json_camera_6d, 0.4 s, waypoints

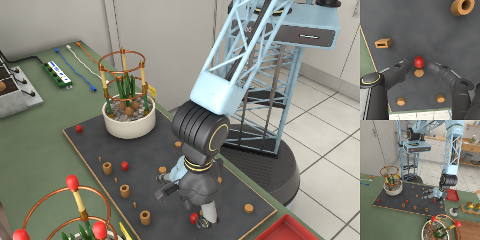R 36 223 740, -1 76 65, -52 -56 65, 29, tips 0 -28 176, 30 124 157, 0 25 178, -30 125 157. Camera 684, -1 -78 -62
{"arm": {"position": [0.036, 0.223, 0.740], "rotation": [-0.856, 0.332, -0.397, -0.518, -0.562, 0.646], "gripper": 0.029, "thumb": [0.000, -0.028, 0.176], "index": [0.030, 0.124, 0.157], "middle": [0.000, 0.025, 0.178], "ring": [-0.030, 0.125, 0.157]}}

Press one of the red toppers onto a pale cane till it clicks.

{"arm": {"position": [0.036, 0.232, 0.747], "rotation": [-0.856, 0.332, -0.398, -0.518, -0.561, 0.646], "gripper": 0.016, "thumb": [0.000, -0.020, 0.176], "index": [0.030, 0.124, 0.157], "middle": [0.000, 0.017, 0.178], "ring": [-0.030, 0.125, 0.157]}}
